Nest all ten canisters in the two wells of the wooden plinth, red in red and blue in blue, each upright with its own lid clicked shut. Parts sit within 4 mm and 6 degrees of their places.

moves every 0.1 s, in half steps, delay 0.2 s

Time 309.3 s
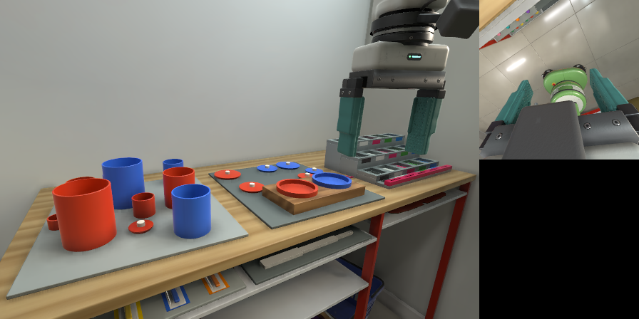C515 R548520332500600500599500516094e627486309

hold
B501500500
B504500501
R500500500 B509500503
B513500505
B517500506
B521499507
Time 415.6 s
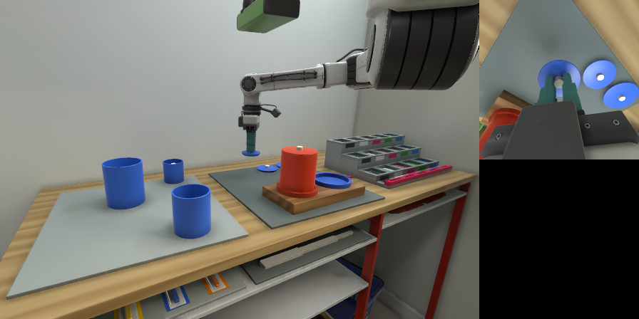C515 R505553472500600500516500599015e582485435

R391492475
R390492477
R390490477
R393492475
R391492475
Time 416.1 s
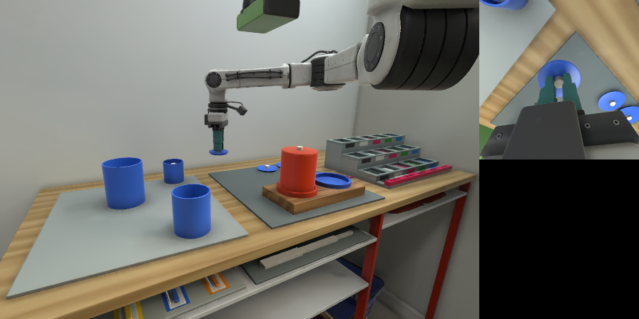C515 R478551466500600500516500599015e562487438

R390492477
R396494478e397480476
R408496479e406480472
R434496486e432492477
R459502490e459502484
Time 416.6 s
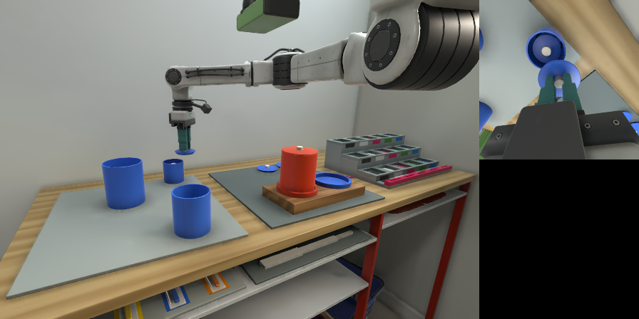C515 R448549460500600500516500599015e530485432

R480500497
hold
hold
hold
R500514498
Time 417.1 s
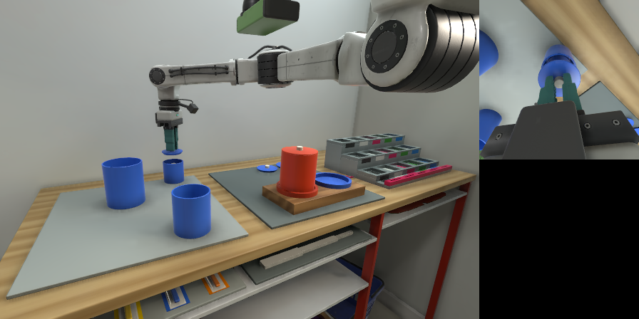C515 R442550458500600500516500599015e524485430

R499530498
R498538500
R498534500
R500530500
R500530500
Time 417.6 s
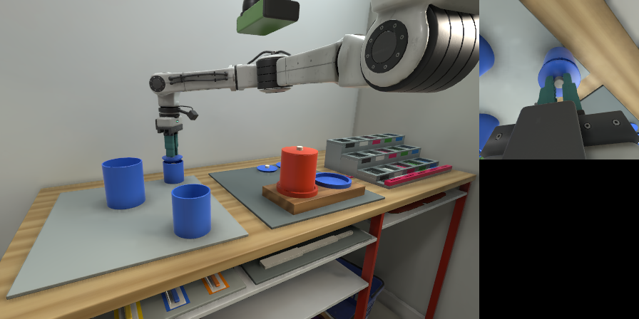C515 R442557458500600500516500599015e523490430

R500530500
R498538500
R498540500
R500536498
hold
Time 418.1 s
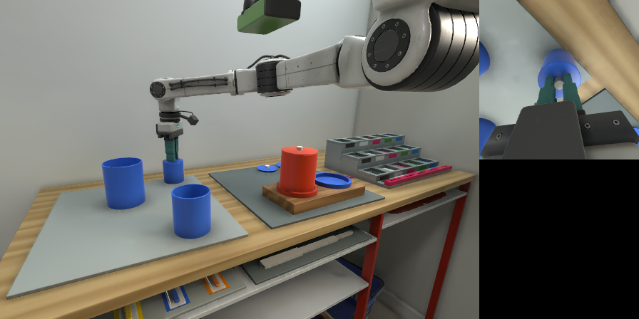C515 R442559458500600500516500599016e523492429

hold
R500522498e496504501
R500504498e500494502
R500472498e505482503
R502436492e507462506
R508408475
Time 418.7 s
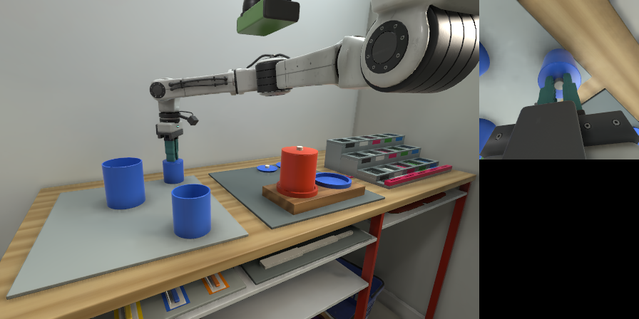C515 R442558458500600500516500599015e523490430

R517406457
R527424434
R533440417498500500500e550462514
R537458408e549464512
R538468404e545470509
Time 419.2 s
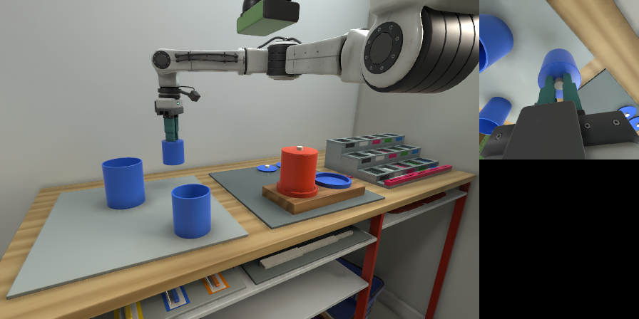C515 R447537445500600501516500599015e533478433

R539480401e537480507
R540484399e528484505
R540488399e522486503
R540492399e518482500
R540494397
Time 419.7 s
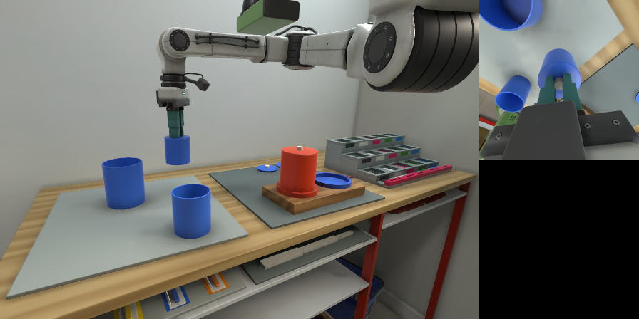C515 R457532419500600500516500599015e542472435

R540494397
R540494399
R539496401e491486496
R536498404e485484494
R531498415e481486493
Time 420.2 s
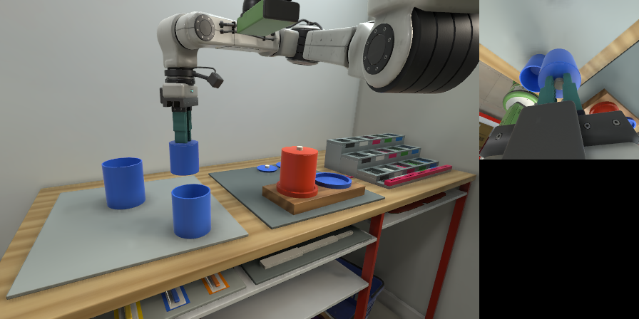C515 R468530393500600500516500599015e543469434

R524502438
R516502461
R507502481
hold
hold
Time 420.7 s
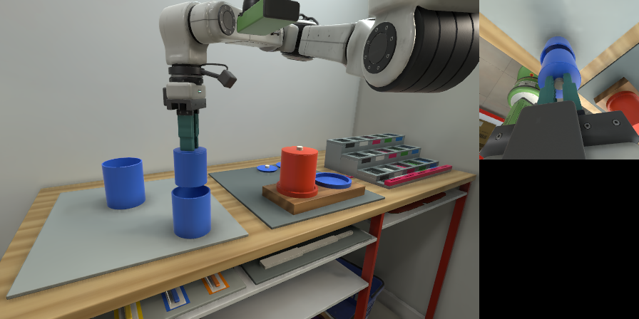C515 R473531379500600500516500599015e540467433

R500498500
hold
R500506500
R498518500
R498540500
R498566500
R500580500
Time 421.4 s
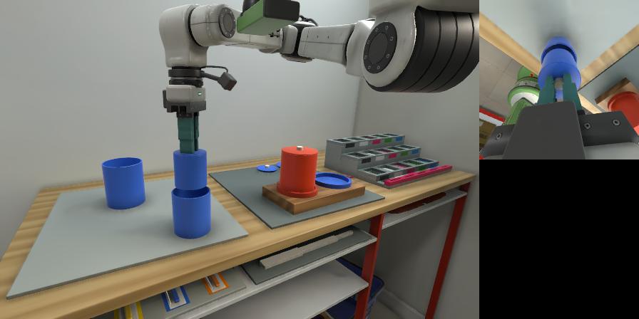C515 R473534379500600500516500599015e539470434

R502578500e493544502
R502568499
R500554500
R500538500
R500524500
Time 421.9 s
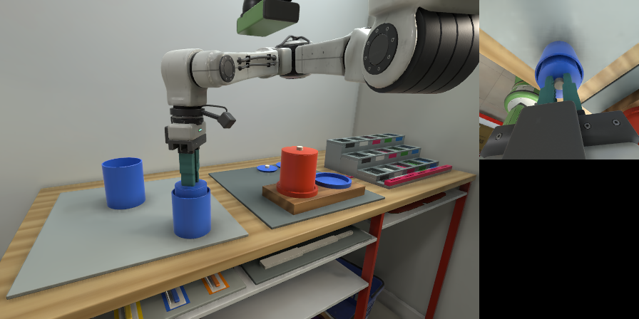C515 R473553379500600500516500599015e537482435

R500512498
R500506500
R500502500500500500510
R500500500500500500504
hold
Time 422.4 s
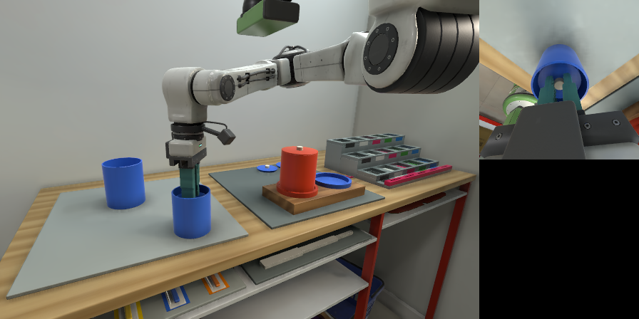C515 R473558379500600500516500599015e537485435

hold
hold
hold
hold
hold
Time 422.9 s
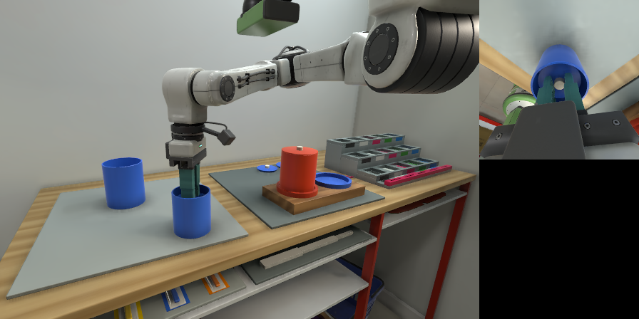C515 R473558379500600500516500599019e537485435

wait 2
R500484500
R501468502
R509456515
R517452533500500500513
R532468563e571468512
R544488589
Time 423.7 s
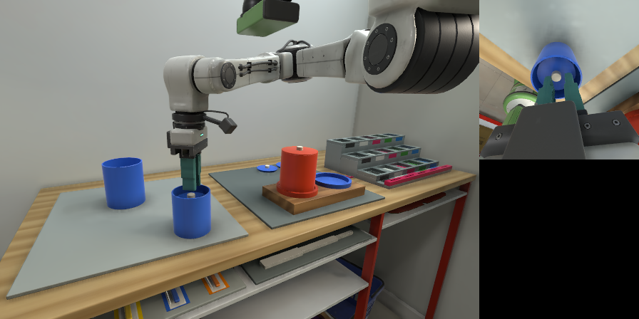C515 R474551381500600500516500599019e539481435

R551502601
R551508603
R551514603
R551516603e582504494
R551518603e579498491
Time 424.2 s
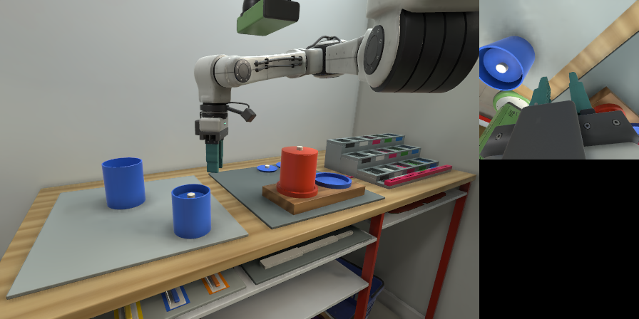C515 R487550408500600500516501599032e567478437

R551518603
R551518603
R551518603
R551518603
R551518603e533504490
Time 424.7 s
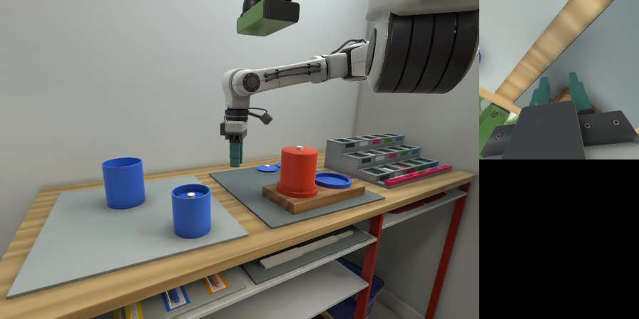C515 R500555435500600499516501599032e585480434

R551518603
R551518603
R551518603
R549518601e504510499
R549518601
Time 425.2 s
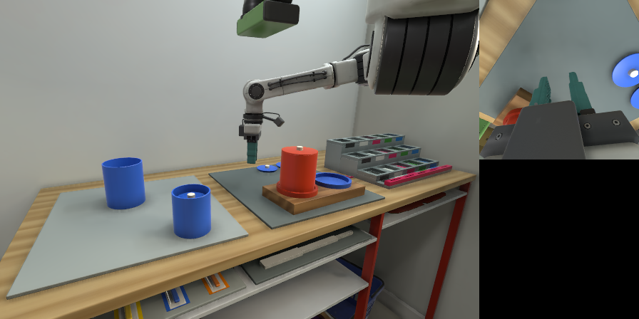C515 R514560463500600499516501599032e592483432

R549518603
R548520596
R542520587
R531516565e480510505
R518512542
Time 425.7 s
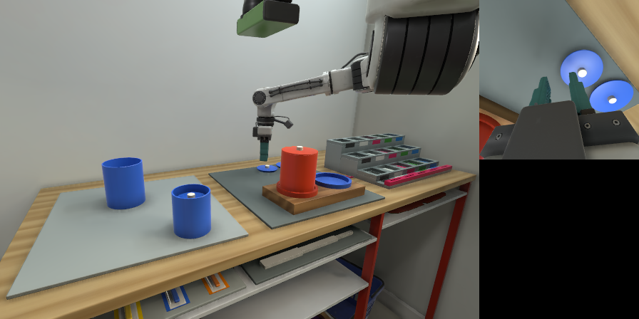C515 R526565489500600499516501599032e589488433

R508506518
hold
hold
hold
hold
R500510500
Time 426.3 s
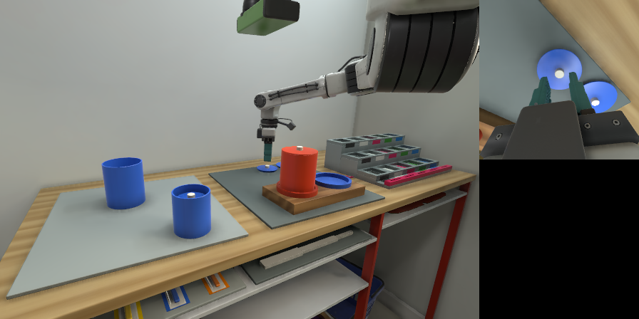C515 R529567494500600500516500599032e587489434

R500522500
R498532500
R498532500500500500468
R500526500
R502514500
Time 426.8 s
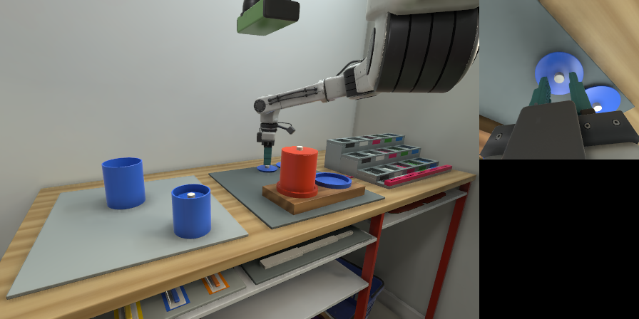C515 R529573494500600500516500599032e586493434

R500506498
hold
hold
hold
R500486500
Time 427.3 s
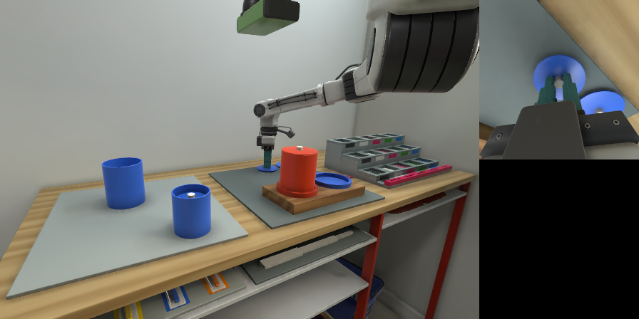C515 R529575494500600500516500599015e586494434

R497470495
R488450474e517464496
R476442449
R465446425
R456458411
R452466402
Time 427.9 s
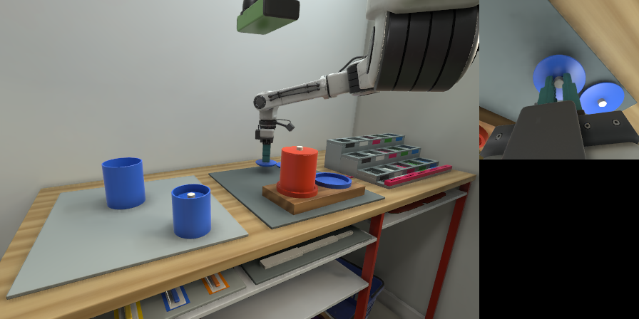C515 R525565487500600500516500599015e591487433

R451470399e502470499
R451476399e498470500
R451478397e491478502
R449478397e484486504
R449480399e478486507
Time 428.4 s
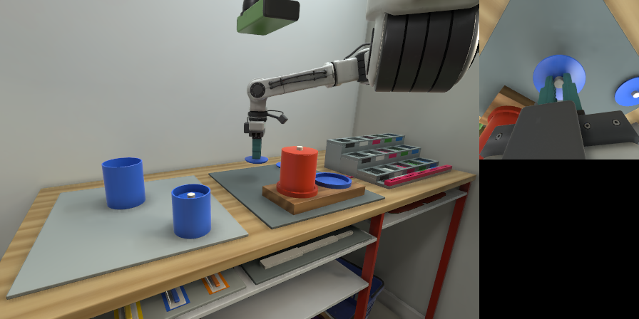C515 R513557461500600500516500599015e592480432

R449482399e469486509
R451480397
R451480397
R451480399
R451482399
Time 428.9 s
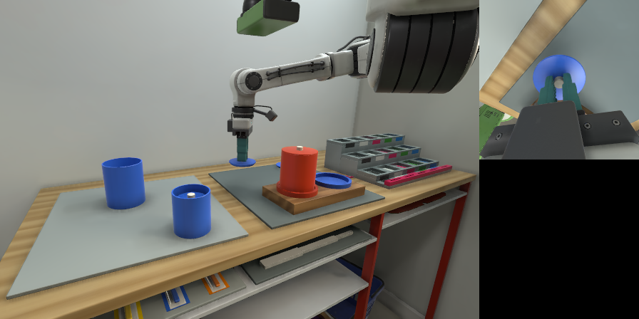C515 R500552434500600500516500599015e583477435

R451480399e434486510
R451482397e422484507
R449482397
R451482399
R453482400
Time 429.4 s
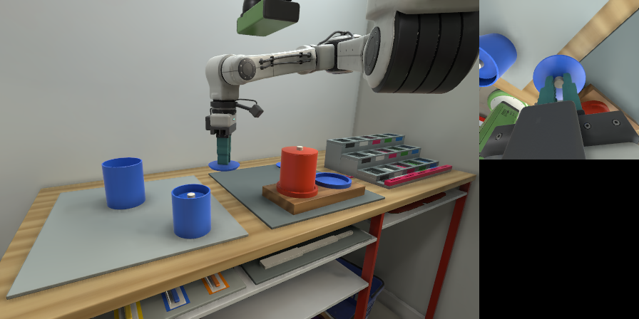C515 R487547407500600500516500599015e564474437

R454484404
R456486413
R469492435e431492487
R482496458
R490500481
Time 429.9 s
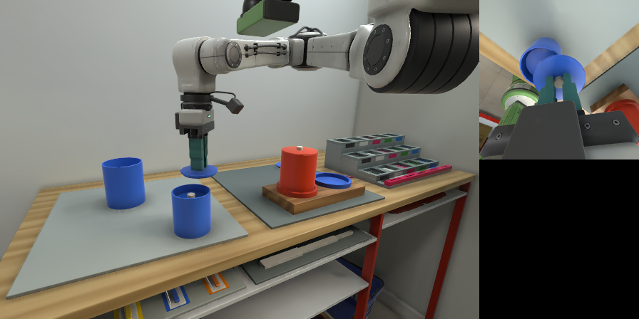C515 R475543382500600500516500599015e541472435

hold
hold
R502498500
hold
R500508500
R500524500
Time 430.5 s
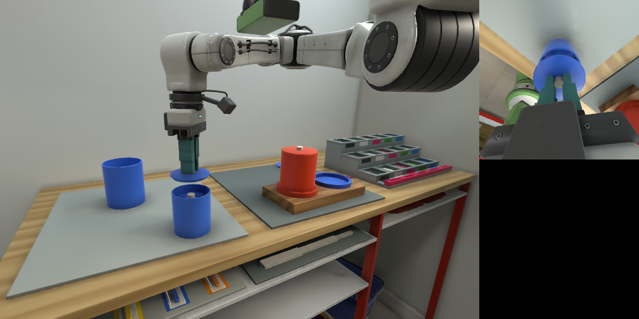C515 R473543379500600500516500599015e538472434

R500536500
R502540500
R500536500
R500528500
R500524500
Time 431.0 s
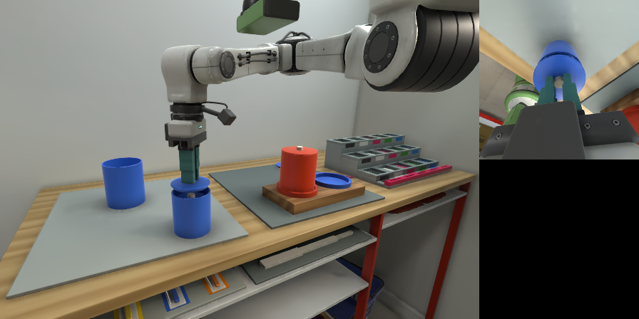C515 R473551379500600500516500599015e537478434

R502526500
R502530500
hold
hold
R500510500e498496500
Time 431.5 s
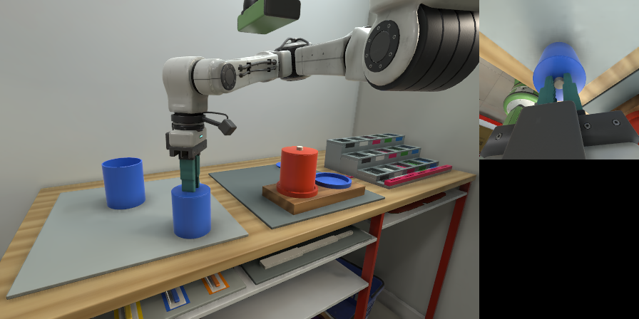C515 R473553379499600500516500599016e537480435

R500490500e499484498
R500454500
R498414501
R487392509
R473392518
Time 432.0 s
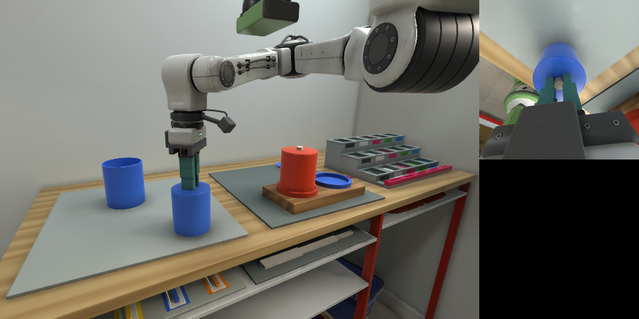C515 R473547379500600500516500599015e538474434

R453402530e489444485
R434420541e475458484
R419442552e463474483
R411460558
R408478562
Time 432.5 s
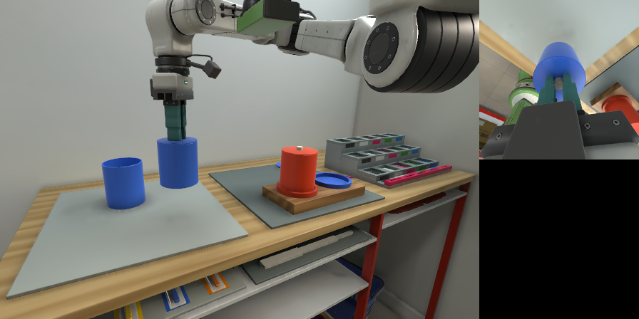C515 R464525385500600500516500599015e536463431

R406488563
R404494563
R404496563e431514471
R408498562e431510464
R416500555e433508461
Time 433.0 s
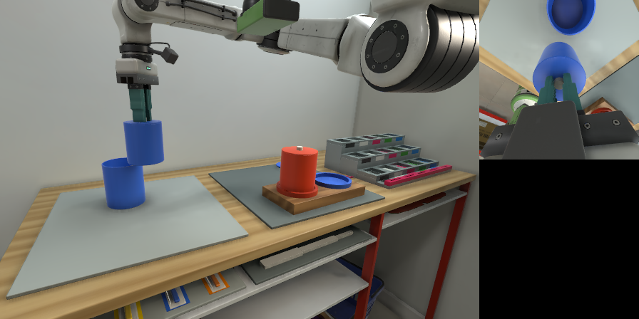C515 R437518403500600499516501599015e518465424

R438504540
R463504526
R483504512
R495500505
hold
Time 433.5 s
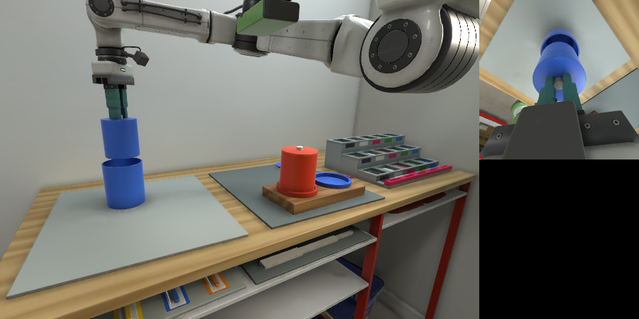C515 R420519413500600499516501599015e506467417

hold
hold
R500510500
R500524500
R500548500
R500568498
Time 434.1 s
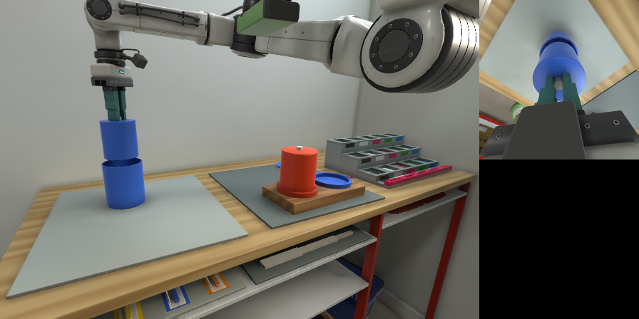C515 R420522414500600500516500599015e506469418

R500582500e500544508
R500584500e497542505
R500576500e499538504
R500564498e501532502
R502550499e498528501
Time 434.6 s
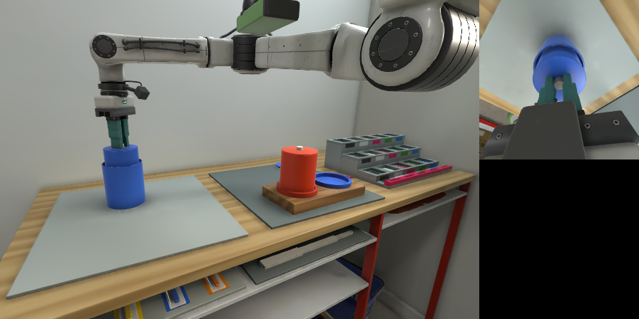C515 R420542414500600500516500599015e506479419

R502538500e500524502
R500524500e498514500
R500514500e496508499
R500508498e496506499
R500502500500500500510
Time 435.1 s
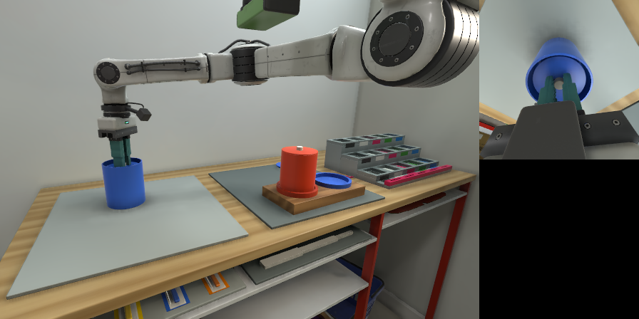C515 R420552414500600500516500599015e506485420

R500498500500500500504
hold
hold
hold
hold
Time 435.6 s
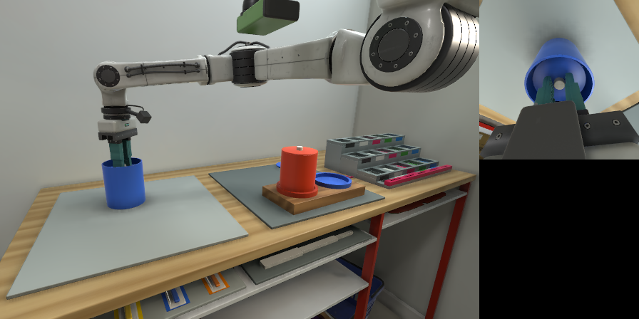C515 R420552414500600500516500599022e505485419

hold
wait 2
R500486500
R502470500
R515454508
R530452520500500500513e528470519
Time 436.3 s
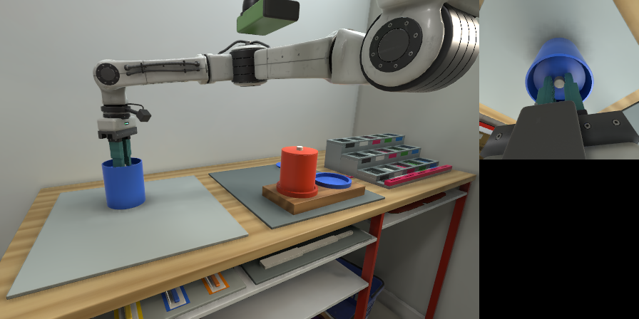C515 R420549414500600500516500599019e506484420

R556466539e555472534
R579486555e582482545
R593502564e591496547
R593508564e593502542
R593512564e592502535
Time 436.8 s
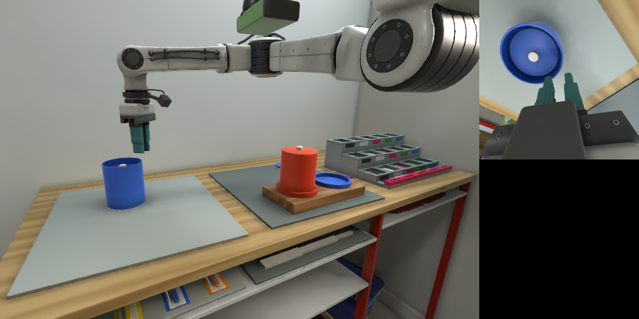C515 R436543425500600500516500599026e522479429

R593514564e594506529
R593516564e589508524
R593518564e590508518
R593518564e585504513
R593520564e582504508
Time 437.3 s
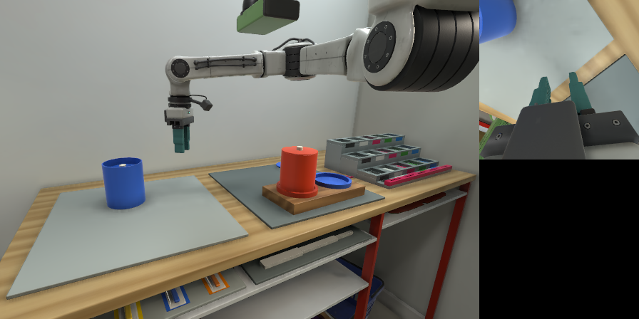C515 R458546440500600500516500599032e541480436

R593518564
R593518564
R593516564e575510498
R591518564e569506495
R593518564e564506493
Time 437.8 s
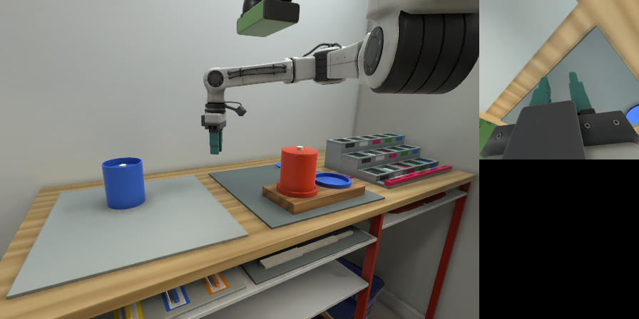C515 R485552459500600500516500599032e568482437

R593520564e564510489
R593516566e556506489
R591518564e552512488
R593518564e546512489
R593520564e542510488
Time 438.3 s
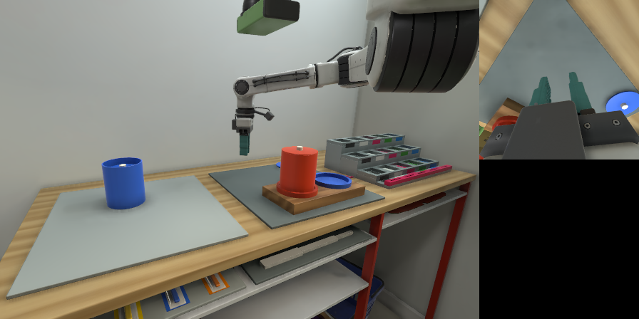C515 R509557477500600500516500599032e584485435

R593518564e536510488
R591516564
R591518564
R591520564e516512492
R588520561e507512496
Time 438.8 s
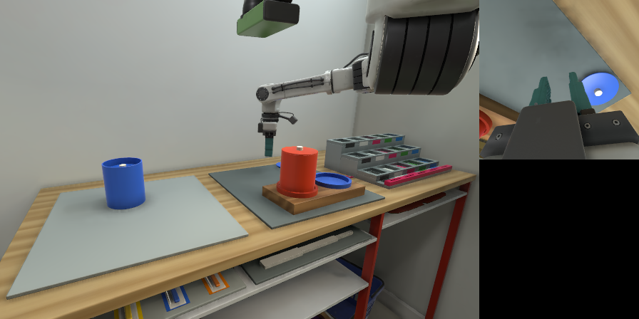C515 R534562494500600499516501599032e592489432

R579518555e500512498
R558516539
R535512525
R516506512
hold
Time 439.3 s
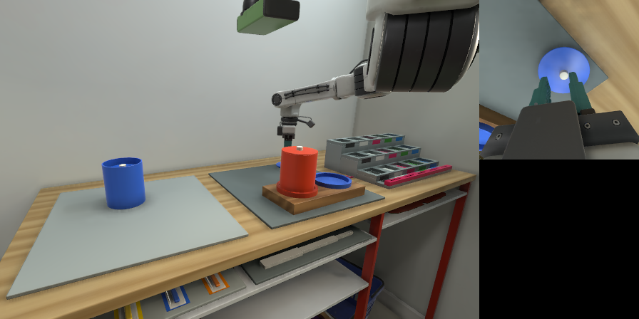C515 R552567506500600499516501599032e592492432

hold
hold
R500510500
R500522500
R500532498
R500532498500500500468
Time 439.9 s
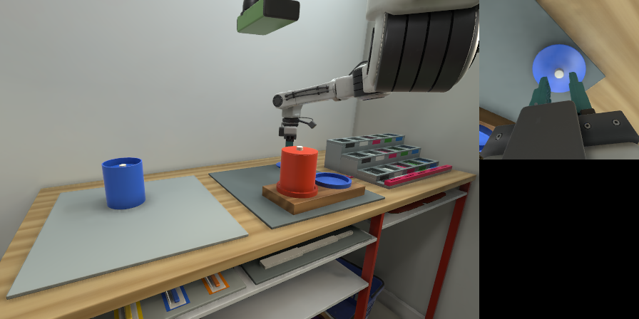C515 R552568507500600500516500599032e592494432

R500526500
R498516500
hold
R500500500
hold
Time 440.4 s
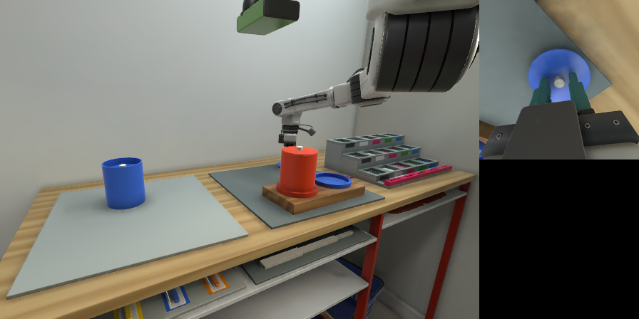C515 R552575507500600500516500599023e591497432

hold
R500486500
R497470497
R477452484e510464500
R454442468
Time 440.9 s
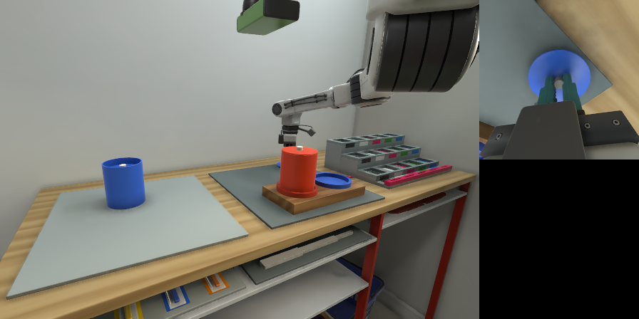C515 R552573507500600500516500599015e591496432

R433444453
R421456443
R412468439e493474502
R409470436e486476507
R409474436e480482507
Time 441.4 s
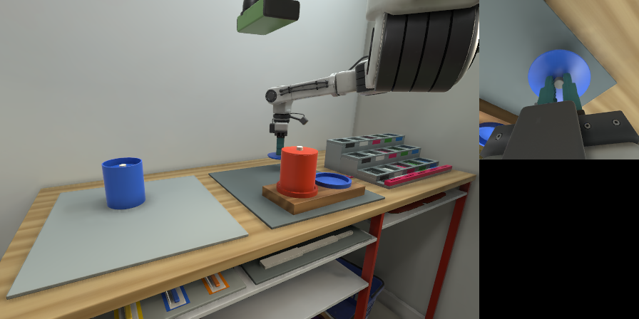C515 R537561496500600500516500599015e593487432

R409476436
R409480436e465484510
R409480436e463484509
R409478436e454488511
R409478436e450488510
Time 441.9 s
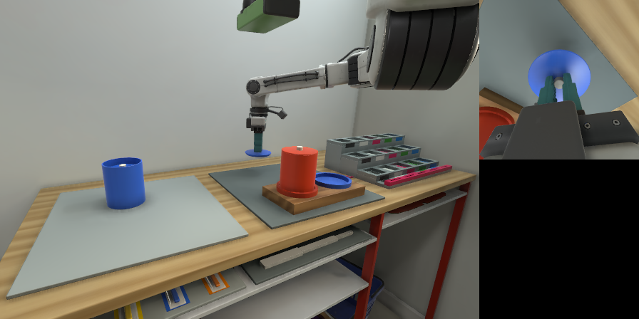C515 R513555479500600500516500599015e584483435

R409482436e442488510
R409478436e438490509
R409480436e436492507
R409482436e429490505
R409480436e425488502
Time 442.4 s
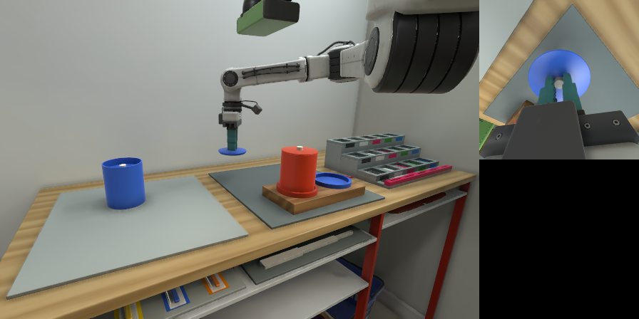C515 R489549462500600500516500599015e569480437

R409478436e422492499
R409480436e423496495
R409480436e420492490
R409480436e413492487
R409478436e412494482
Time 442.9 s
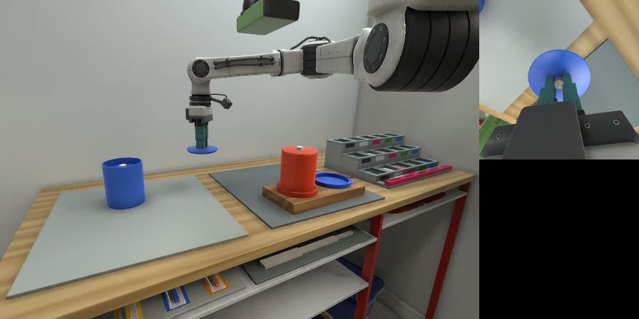C515 R465544445500600500516500599015e548478436

R409480436e413492476
R411482435e410494472
R411480437e412494466
R411480437e413492460
R414484439e416496456
